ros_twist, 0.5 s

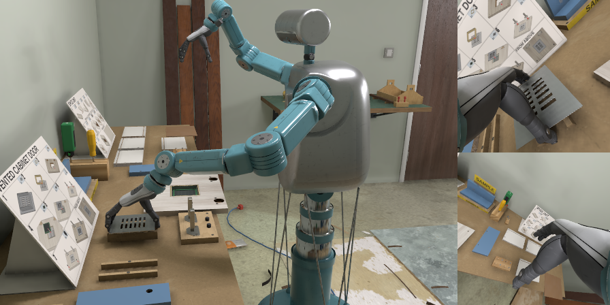R 502 -242 448, 0 0 -100, 100 0 0, 96, tips 15 -12 123, 21 106 124, 4 106 125. L 572 442 28, 3 1 -100, -97 -26 -4, 96, tips 15 22 118, 22 -115 119, 4 -111 121. Base. Camera 189 1550 602, 9 -95 -29, -99 -10 1

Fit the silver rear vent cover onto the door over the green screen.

right_twist: {linear: {x: 0.000, y: 0.000, z: 0.000}, angular: {x: 0.00, y: 0.00, z: 0.00}}
right_gripper: {position: 0.096}
right_thumb: {thumb_x: 0.000, thumb_y: 0.000, thumb_z: 0.000}
right_index: {index_x: 0.000, index_y: 0.000, index_z: 0.000}
right_middle: {middle_x: 0.000, middle_y: 0.000, middle_z: 0.000}
left_twist: {linear: {x: 0.009, y: -0.025, z: 0.061}, angular: {x: 0.00, y: 0.00, z: 0.00}}
left_gripper: {position: 0.096}
left_thumb: {thumb_x: 0.000, thumb_y: 0.000, thumb_z: 0.000}
left_index: {index_x: 0.000, index_y: 0.000, index_z: 0.000}
left_middle: {middle_x: 0.000, middle_y: 0.000, middle_z: 0.000}
cmd_vel: {linear: {x: 0.000, y: 0.000}, angular: {z: 0.000}}
